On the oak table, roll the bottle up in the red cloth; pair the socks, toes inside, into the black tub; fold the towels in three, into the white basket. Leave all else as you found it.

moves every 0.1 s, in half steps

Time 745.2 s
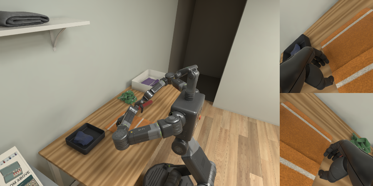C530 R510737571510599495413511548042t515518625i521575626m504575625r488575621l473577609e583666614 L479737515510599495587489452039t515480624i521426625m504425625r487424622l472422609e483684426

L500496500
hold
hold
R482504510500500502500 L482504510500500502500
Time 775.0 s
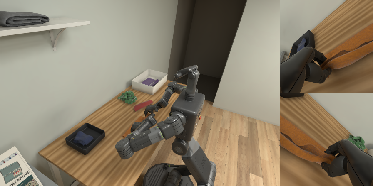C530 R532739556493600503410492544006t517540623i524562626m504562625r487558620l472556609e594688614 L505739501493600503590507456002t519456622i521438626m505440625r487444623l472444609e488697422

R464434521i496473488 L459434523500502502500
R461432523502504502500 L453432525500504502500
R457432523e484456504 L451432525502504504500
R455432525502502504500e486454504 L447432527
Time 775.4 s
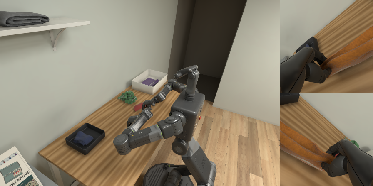C530 R525726561493600504411491546006t517541623i521562626m504561625r487558620l472556609e591681615 L496726506492600504588509454002t519456621i521438626m505440625r487444623l472444609e485689423

R453430527502502504500 L447430527502502504500
R449428529502502506500 L445428531502502504500
R445426533502502506500 L441426533504502506500e488456512
R439424535504502508500 L437424535504502508500
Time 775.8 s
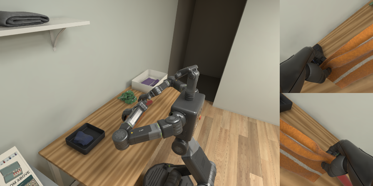C530 R516714566490599505412489546006t517541623i521562626m504561625r487558620l472556609e589673616 L487715511490599505588511453002t519456621i521438626m505440625r487444623l472444609e483682425

R437422537504502508500 L433422538504502508500
R433422538504502508500 L429422538504502508500
R433424540504502508500 L427424538504502508500
R433428538504502508500e476468491 L431430536504500508500
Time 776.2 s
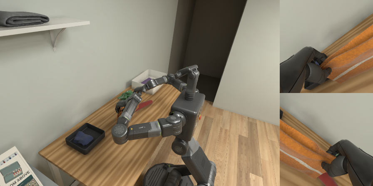C530 R501698574485599508413483547006t517541622i521562626m504561625r487558620l472556609e585667615 L471698520485599508586517452001t519456621i521438626m505440625r487444623l472444609e481674429

R437434535504502508500e478468490 L437434535504500508500
R439438535504500508500e480470490 L439438533506500508500
R441442533504500508500 L439442533506500508500
R441446533504500508500 L439448533504500508500
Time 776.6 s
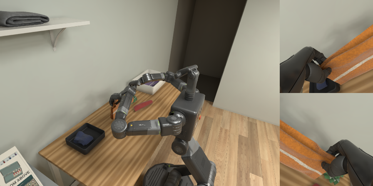C530 R489687581481598510414478547006t517541622i521562626m504561625r487558620l472556609e581661613 L459687527481598511585522453001t519456621i521438626m505440625r487444623l472444609e480669435

R441450533504500506500 L439448533502500508500e497472532
R443452531504500506500 L443452531502500506500
R449456529504500506500 L449456527504500506500
R457462523502500506500 L457464523
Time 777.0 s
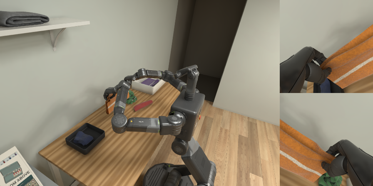C530 R477678588478597512415475547006t517542622i521563626m504561625r487558621l472556609e575658610 L447678533478597512585525453001t519455621i521438626m505440625r487444623l472444609e479665441

R466470519502500506500 L466470517502500504500
R480480510 L480480510
hold
hold
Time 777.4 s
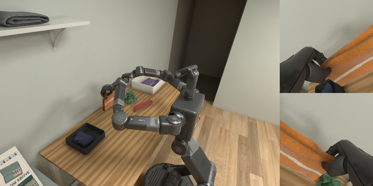C530 R472674590476596513416473546006t517542622i521563626m504561625r487558621l472556609e573657608 L442674536476596513584527453001t519455621i521438626m505440625r487444623l472444609e479663444

hold
hold
hold
hold
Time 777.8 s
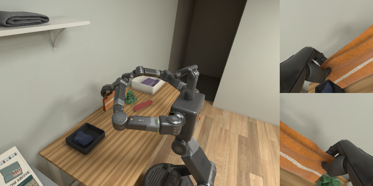C530 R472674590476596513416472546006t517542622i520563626m504561625r487558621l472556609e573657608 L442674536476596513584527453001t519455621i521438626m505440625r487444623l472444609e479663444

hold
hold
hold
hold
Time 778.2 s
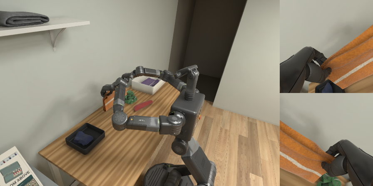C530 R472674590476596513416472546006t517542622i520563626m504561625r487558621l472556609e573657608 L442674536476596513584527453001t519455621i521438626m505440625r487444623l472444609e479663444

B500497500
B500492500
B500486500
B500481500
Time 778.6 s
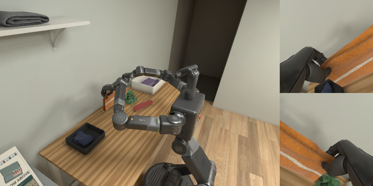C530 R473674592476596513416472546006t517542622i520563626m504561625r487558621l472556609e574657610 L443674538476596513584527453001t519455621i521438626m505440625r487444623l472444609e481663446

B501476500
B501472500
B501467500
B500463500
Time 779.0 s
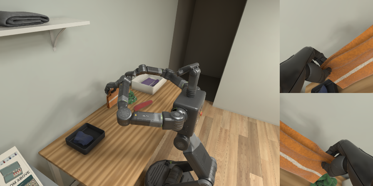C530 R479674603476596513416472546006t517542622i520563626m504561625r487558621l472556609e580657621 L449674549476596513584527453001t519455621i521438626m505440625r487444623l472444609e486663457

B500458500
B501454500
L506496502 B501450501
B501446501
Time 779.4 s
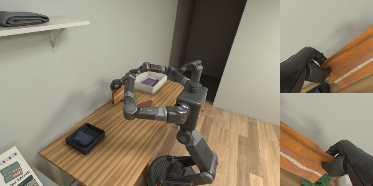C530 R488674619476596513416472546006t517542622i520563626m504561625r487558621l472556609e589657637 L458674565476596513584527453001t519455621i521438626m505440625r487444623l472444609e495663473

B501443500
B501440500
B501438500
B501435500
